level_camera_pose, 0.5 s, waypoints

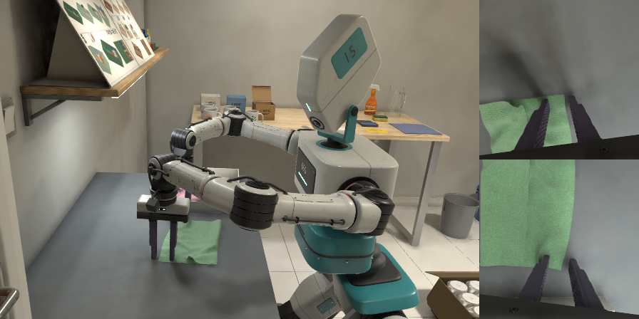R -164 616 1170, -5 100 -8, -99 -4 12, 37. L -175 617 956, -3 100 4, -100 -3 0, 37. Base. Camera 632, 2 33 94, 100 -5 0
R459654543495600492401496512037 L456654489497600504400497500037 B500500500

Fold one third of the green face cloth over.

R459655543499600493401500513037 L456655489500600504400500500037
